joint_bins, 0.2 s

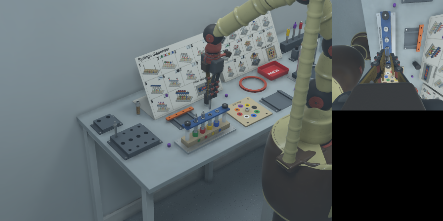R joints -29 -7 33 107 0 47 -63, 415 213 228, 0 0 -100, 100 3 0, 13. Torso joints 271. Base. Camera -959 1381 1460, 66 -45 -59, -57 -82 -1

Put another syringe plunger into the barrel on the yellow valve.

128 128 130 130 128 123 128 0 128 128 128 128
